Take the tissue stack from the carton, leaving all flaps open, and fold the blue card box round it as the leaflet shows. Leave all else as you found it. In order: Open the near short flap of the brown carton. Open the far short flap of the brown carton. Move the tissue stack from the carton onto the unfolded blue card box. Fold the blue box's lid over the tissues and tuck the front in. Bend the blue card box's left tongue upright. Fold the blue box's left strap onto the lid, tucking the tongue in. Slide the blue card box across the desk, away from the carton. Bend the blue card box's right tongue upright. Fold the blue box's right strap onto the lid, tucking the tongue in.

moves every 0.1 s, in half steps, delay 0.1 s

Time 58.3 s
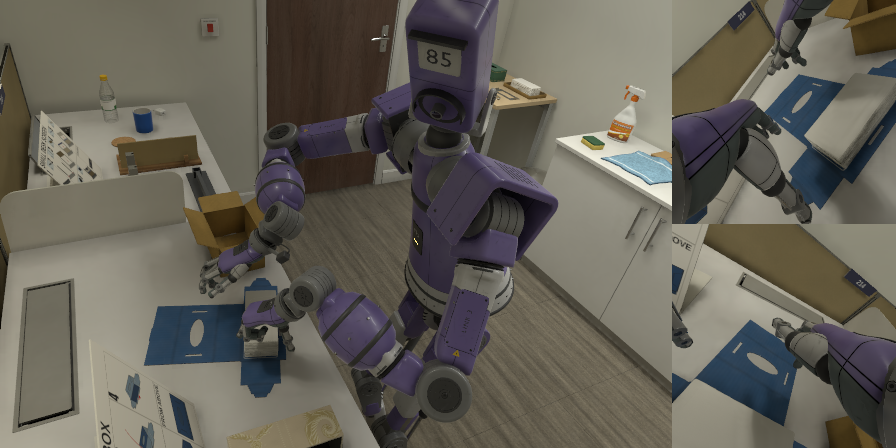C535 R458703466497600500401497489000t564596580i525619608m504584611r484621609e481645545 L479704431500600500596500473070t515512623i515397625m506457575r490460566e562679386

R459514475499500498500i500505499r500506499 L500524500t500486501i500513497
R443518466i501506499r500505499 L500524500i500511492
R431522457501500497500i501506498r500505499 L500524500i500511485
R423526452501500497500i500505498r500506498e492500437 L500524500t500499497i501511485
R416534450499500498500i500505498r500506497e496502431 L500524500t500496493i500503492
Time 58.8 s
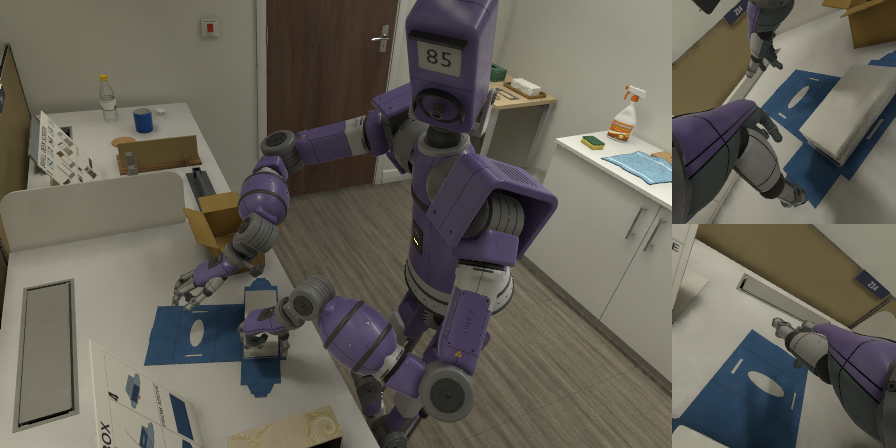C535 R442708456499600501401499489000t564596580i526628606m504584611r484631607e480646532 L479711431500600500596500473043t515496624i516421612m506457575r490460566e564681387

R419540455499500498500i500505498r499506497e502508429 L500524500t500490486i500503496
R427546463499500498500i500504498r499506496 L500524500t500489484i500502499
R431554470499500498500i501505498r499505497 L500526500t500491490i500501499
R441556479499500498500i501504497r500505496 L500524500t500493502i502510497m500500498r500500498
R450558485499500498500i501504497r500505496 L500524500t500500498i500501500m500500499r500501500
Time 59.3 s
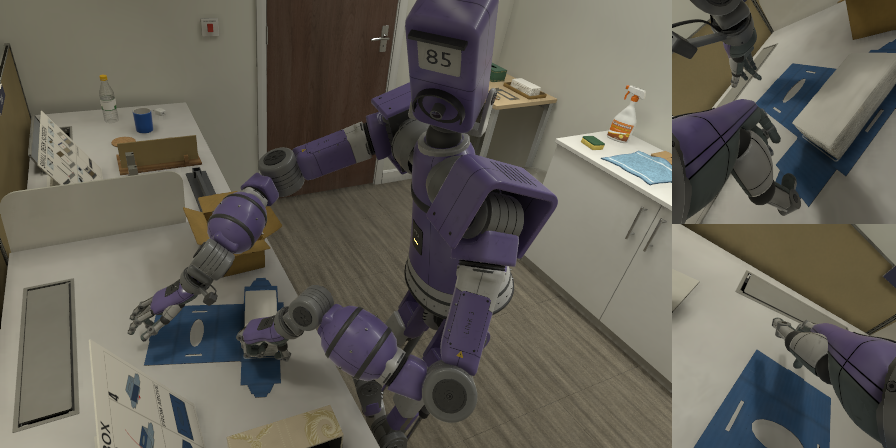C535 R423721447503600501401503489000t564596580i526636603m504584611r483640602e482650512 L479718431500600500596500473027t516483610i516425608m506457574r490460566e566682388

R462544489i500505496r500504496 L500524500t500499498i500503499r500501500
R476530492i500503498r500503497 L500524500t501490493i501507498m500500498r500500498
R486516497i500503498 L500524500t500501497i499497500m500500501r500499500
R494506500i500503498 L500522500t500502499i499496501
R498502501500500500500 L500524500r500500502
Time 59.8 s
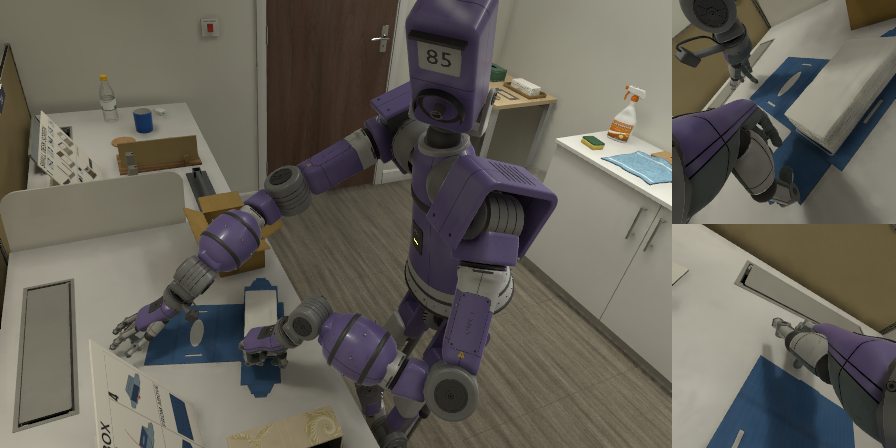C535 R416729445503600500401503489002t564596580i527642598m504584611r483644597e487653501 L479724431500600500596500473023t516480606i517427607m506457574r490459565e568683390

L500524500
L500524500i500499500
L500524500
L500516500
hold
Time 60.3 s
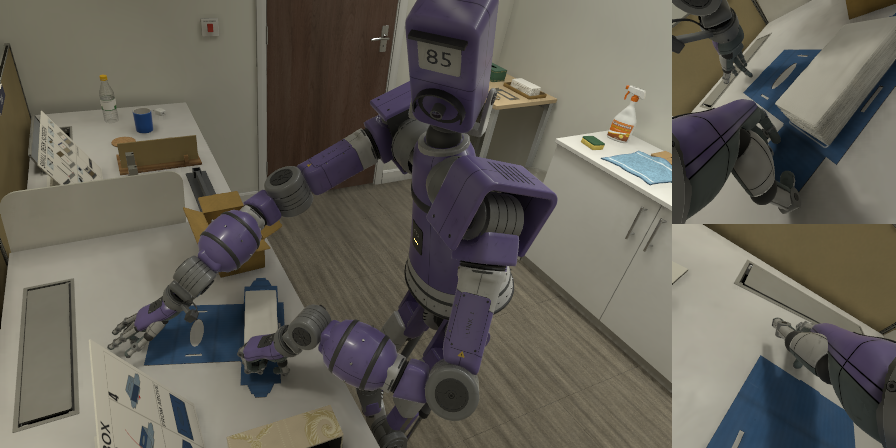C535 R416729445504600500401504489003t564596580i527644597m504584611r483644597e487653500 L479730431500600500596500473027t516482607i516424608m506457574r490460566e569684391

hold
R502508499499500498500 L500508500
R502518499 L500518500
R504518499501500497500 L501522502
R506510498 L500518500
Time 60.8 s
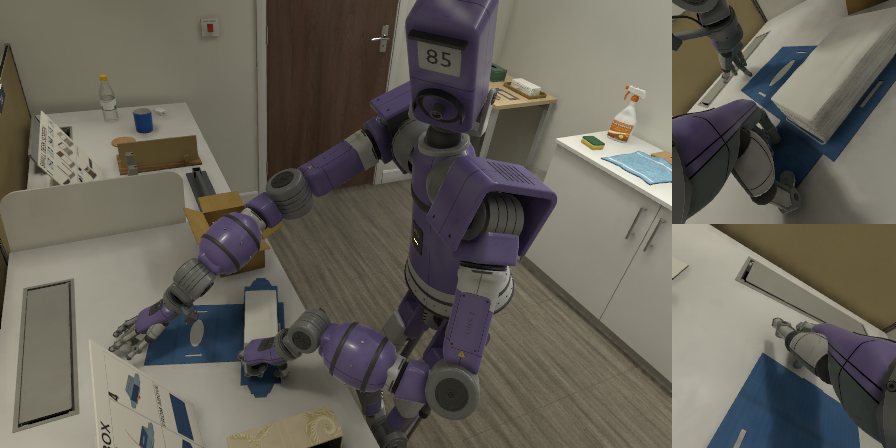C535 R417731445505600501401505489003t564596580i527644597m504584611r483644597e488654498 L479732431500600500596500473026t516482607i516425607m506457574r490460566e569685392

R506504500499500498500
R507502502500500496500 L502514499
R507500502
R507502502 Lt501501500i500499501
R504502500499500498500
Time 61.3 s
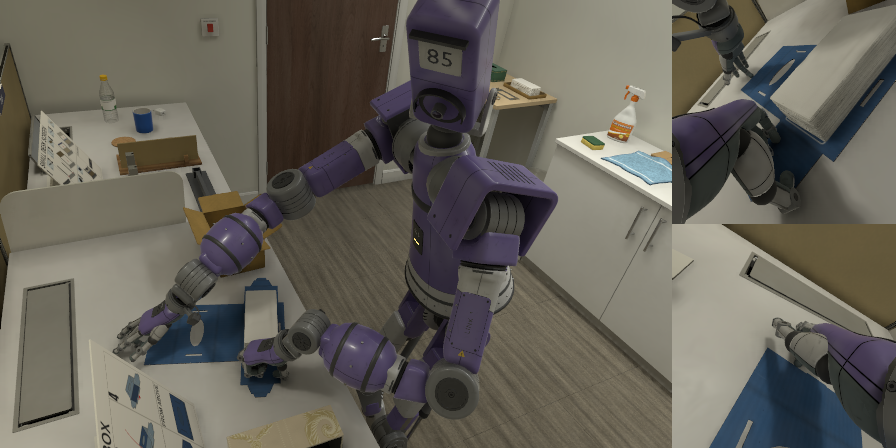C535 R419731445507600501401507489004t564596580i527644597m505587611r483644597e488654499 L479733431500600500596500473026t516482606i516425607m506457574r490460566e569685392

R502500499500500496500 Li499499502
R502498499500502494500
R502496499 L502514499i499498502
R502492499501500497500
R499490498
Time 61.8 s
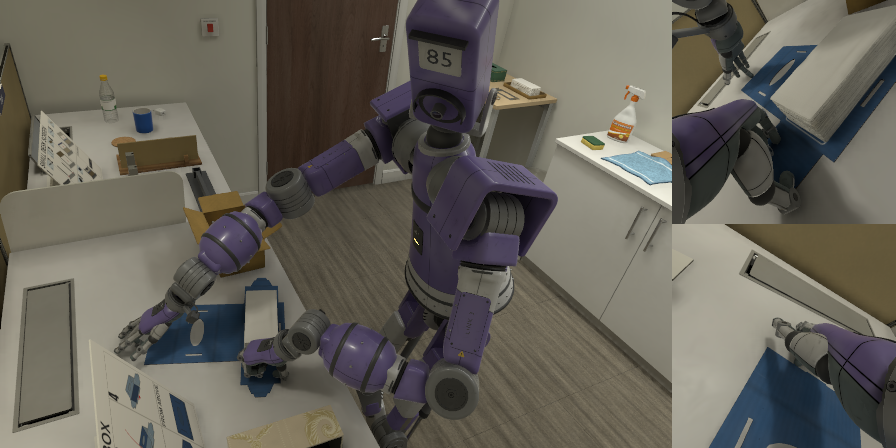C535 R419731446509600501401510489005t564596580i527644597m504588612r483644597e487654500 L478733431500600500596500473026t515482606i516425607m506457574r490460566e569685392

R499488498 Lt502501501i499497502
R499486498
R499484498
R502484499
R502482499 Li499496503
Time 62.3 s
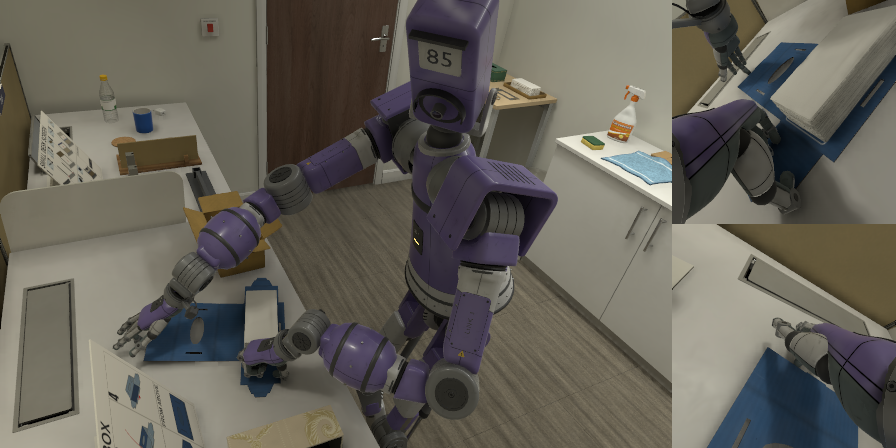C535 R420727446510600501401510489005t564596580i527644597m504588612r483644597e486652502 L478732431500600500596500473026t516482606i516425607m506457574r490460566e569685392

R502484499
R501490497
hold
R499500498 Li499495503
hold
Ri499494507r501494507 Lt503501500
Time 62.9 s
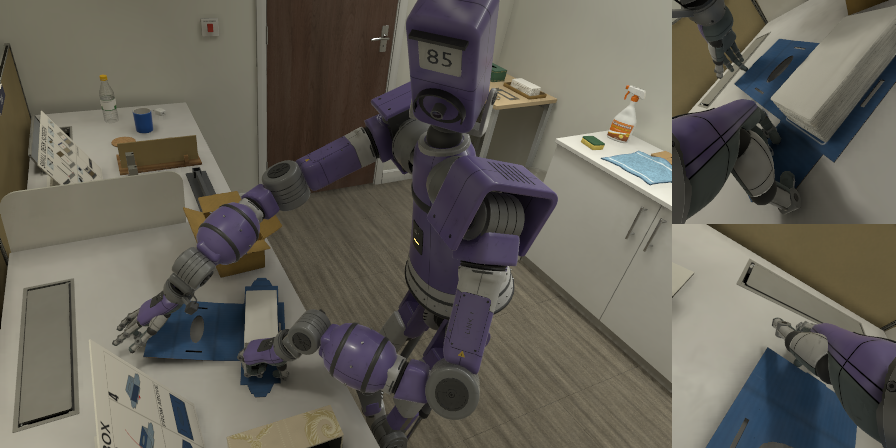C535 R420724446510600501401510489004t564596580i527644597m504587612r483644597e485651504 L478732431499600500596501473026t516482607i516425607m506457574r490460566e569685392

Ri498491509r502485513 L502516499499500498500i499494502
Ri497493508r503485513
Ri497485512r502484512
Ri499484511r500483510
Ri500484511r500482509 Lt500500501
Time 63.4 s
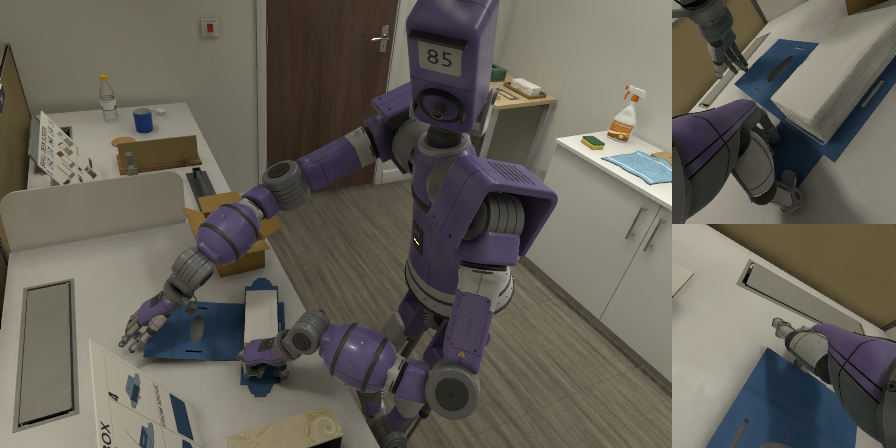C535 R420724446510600501401510489000t564596580i523630610m504587612r486626613e485651504 L478732431499600500596501473027t518482606i516424607m506457574r490460566e569685392

Ri500483509r500482507 Li499494503
Ri499482507r501481506
Ri499482506r501481504
Ri499482505r501481503 Lt499501501
Ri499482503r501484501
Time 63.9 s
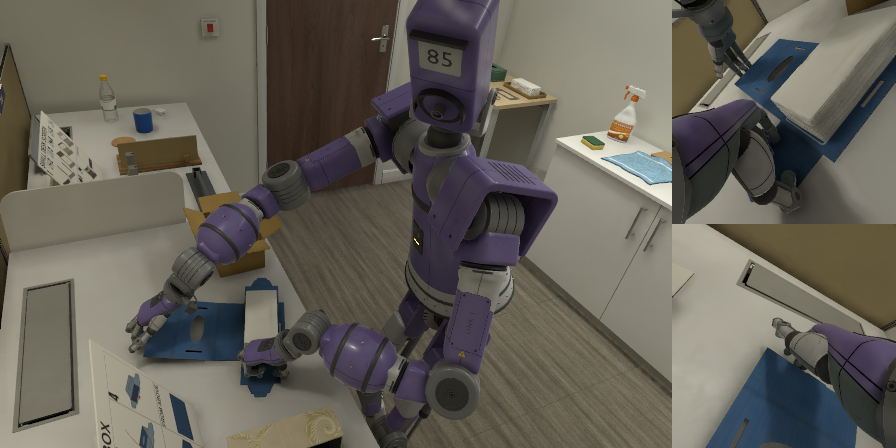C535 R420724446510600501401510489000t564596580i523602624m504587612r486596624e485651504 L478732431499600500596501473027t517482606i516424607m506457574r490460566e569685392

Ri499481502r501487500
Ri499485500r501490499
Ri499486499r501488498 Lt499501501i499495503
Ri499483498r501488498 Lt499501501
Ri499482497r501489497 L506516498
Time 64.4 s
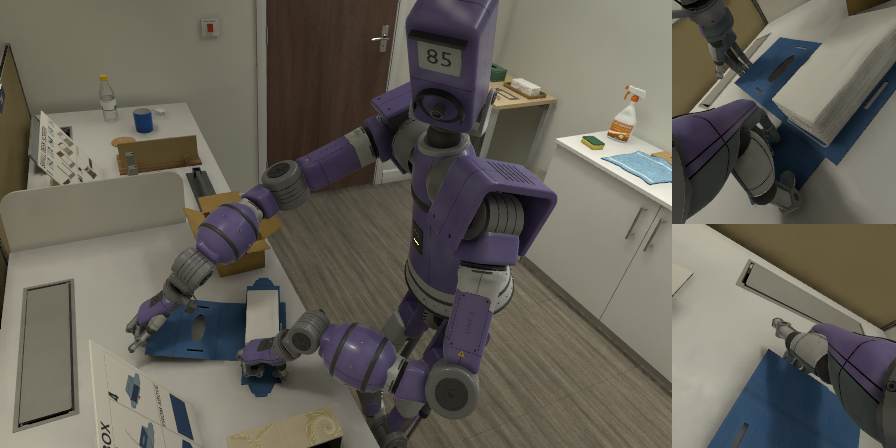C535 R419724446510600501401510489000t564596580i521579626m504584611r487579623e485651504 L478732431499600500596501473028t516482607i516423608m506457574r490460566e569685392

Ri499483497r501492497
Ri500487498r500497497 Li499497503
Ri500498500r500503500
Ri502512503r499506501
R502500499i502518503 Li499498503
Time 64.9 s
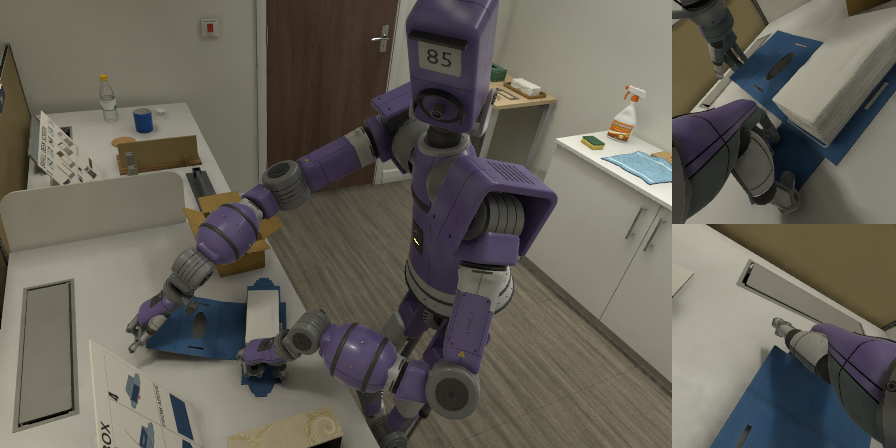C535 R420724446510599501401510489000t564596580i521568624m504584611r488573621e485651504 L478732431498600500596502473028t516482607i516423608m506457574r490460566e569685392

R506490500i502518502e492490514
R509480501i501516500 Li499498502
R511476502499500503500i499504499 Li499499502
R515474501i499494499
R520468501501500502500i499489499r500500501
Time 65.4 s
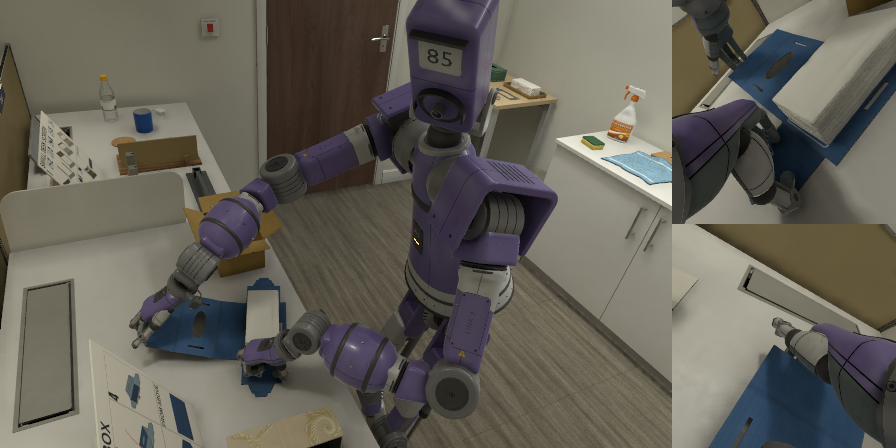C535 R422720446509600501401509489000t564596580i522587626m504584611r487576621e483649508 L478732431498600500596502473028t516482607i516423608m506457574r490460566e569685392

R525462504500500504500i499491500r501499501 Lt500501500
R533460503500500504500i499488499 Li499499502
R542458504500500504500i499485499r501498500 L506516498
R551454505500500506500i499485499r500499500e489482540
R560452506499500509500i500489499r499500500e490480538 Lt501500501i499500502
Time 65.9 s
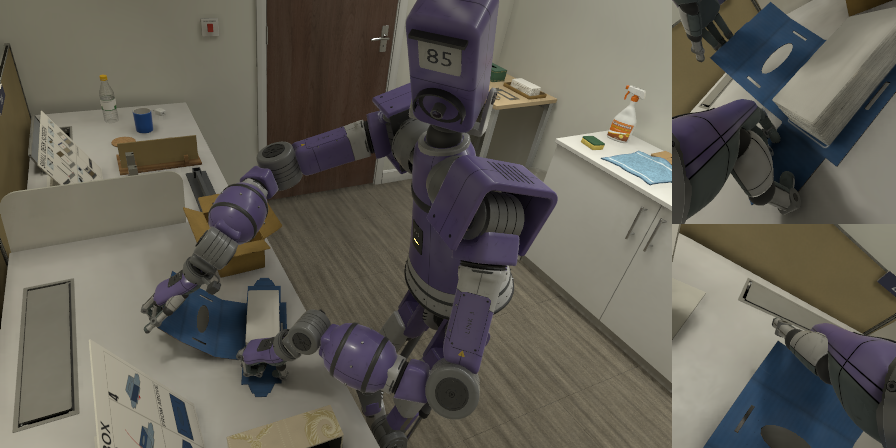C535 R432707447503600500401503489000t564596580i520569625m504584611r488575622e479645521 L478732431498600500596502473028t516482606i516423608m506457574r490460566e569685392

R564454506i500498500
R571454508501500502500i501508501
R573456507i501516501
R573458507i502516501
R577462508i501515499r500500499e495486510
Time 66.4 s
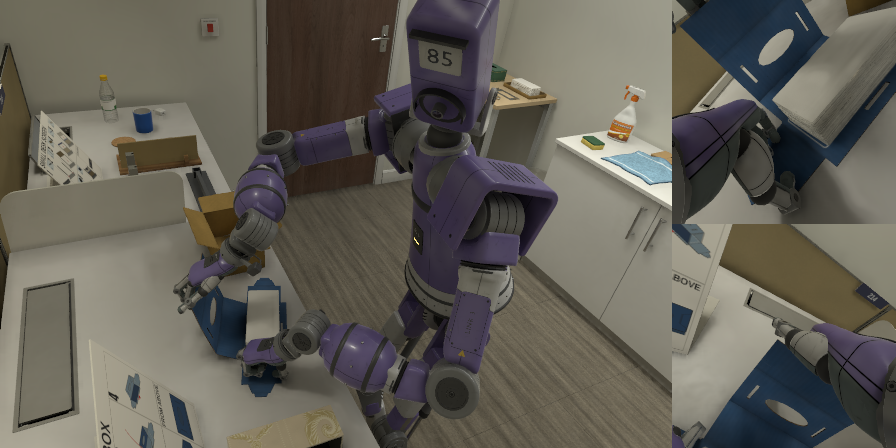C535 R449696449499600500401499489000t564596580i521578626m504584611r487576622e478642527 L478732431498600500596502473028t516482607i516423608m506457574r490460566e569685392

R580468509i500501500r501499499
R580480509i499493500r501498498
R582490508i499490500 Li500501501
R582502508r500497499e502512489
R576510508e503514486
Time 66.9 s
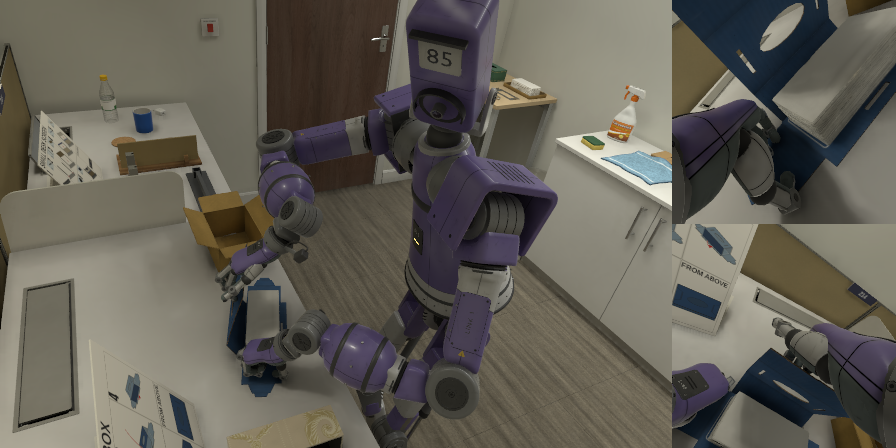C535 R473690451499600500401499489000t564596580i521578625m504584611r488575620e478642527 L478732431498600500596502473028t516482607i516423608m506457574r490460566e569685392

R570516506i500498500r499499501e506520483 Lt502500500
R560518506i499497500r499501502e508520482 Li500502501
R544514505i499496500e503510486
R524508502i499495500r500501500e498496490
R497500499e492480496
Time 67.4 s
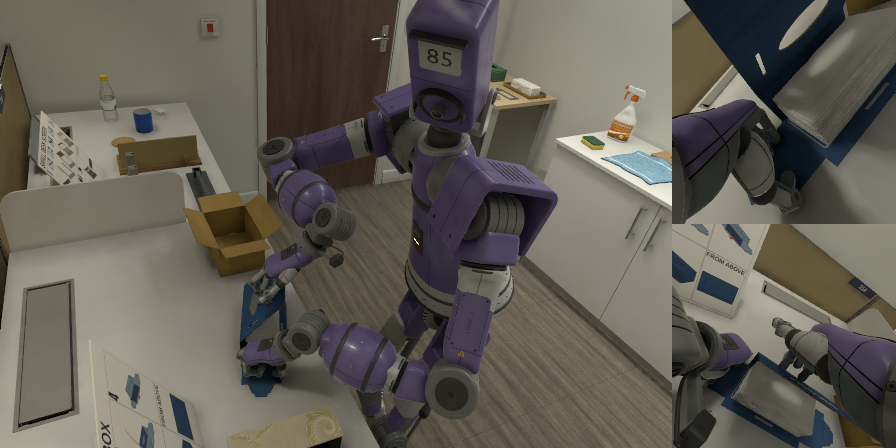C535 R487693453500600500401500489000t564596580i521575625m504584611r487575622e479646524 L478732431499600500596501473027t517482606i516423607m506457574r490460566e569685392

R473492497i500499500e491474505
R451486495i501502500e493476515
R435482492i502506500e492476520 Lt500500501i500502501
R419484489i502508500e492474520
R409486489i502507499e494476517
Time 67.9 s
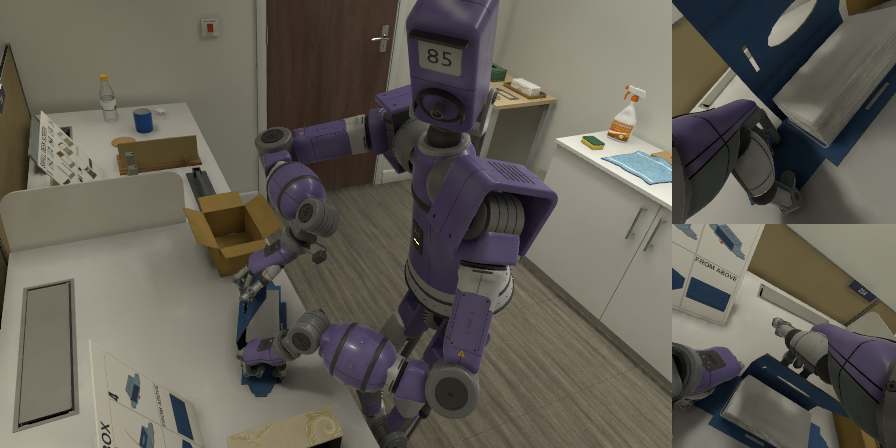C535 R476690452500600500401500489000t564596580i522577625m504584611r487575621e477640526 L478732431499600500596501473027t517482606i516423607m506457574r490460566e569685392

R402488489i500502500e496480512 Li500503501
R404494489i499497500e498496507
R409494489i498495500
R412494492i499496500
R420482502
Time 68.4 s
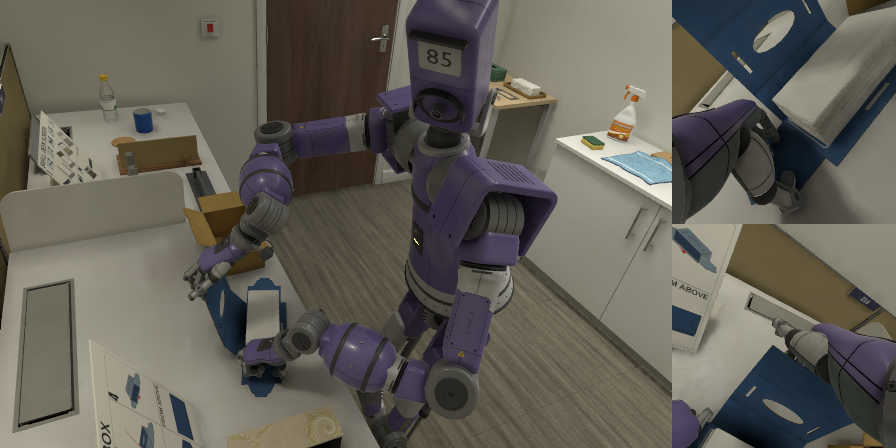C535 R451687449501600500401501489000t564596580i521578625m504584611r487576621e476636528 L478732431499600500596501473027t517482606i516424607m506457574r490460566e569685392

R432474517
R454468530
R475468537 Lt499501500
R488472530
R492480520
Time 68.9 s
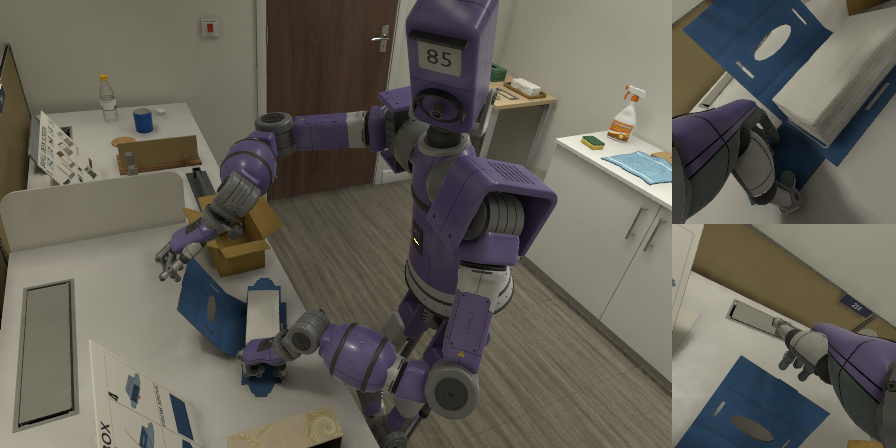C535 R438680456500600500401500489000t564596580i521577625m504584611r487576621e476632532 L478732431499600500596501473027t516482606i516424607m506457574r490460566e569685392

hold
R499498503 Lt499500501
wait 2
Rt501499500
Rt509489506i500505501m500502501r500501500
Rt511461525i500514502m500505505r500506501 Lt499501501i500501502
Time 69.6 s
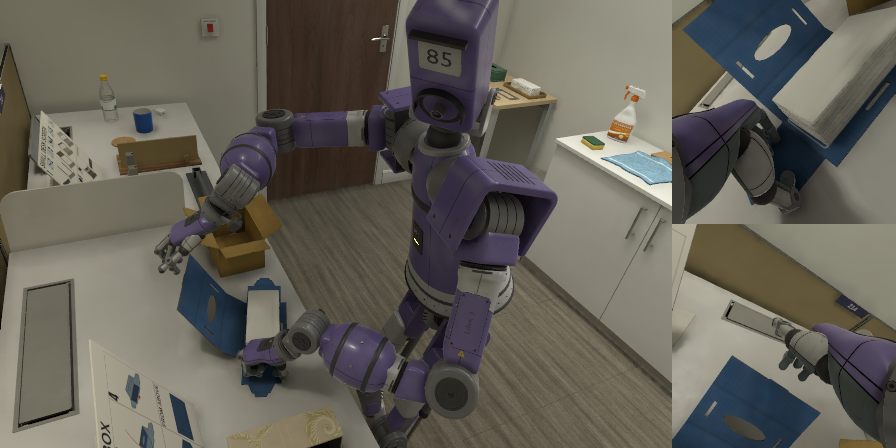C535 R437678457500600500401500489000t565595580i521577625m504584611r487576621e476631535 L478732432499600500596501473027t516482606i516425607m506457574r490460566e569685392

Rt493430540i500524500m500515511r500517502
Rt455411538i500523498m500516511r500522501
Rt446429521i500515497m500516508r500524499
Rt458457504r500516498
Rt481480497 Li500500501
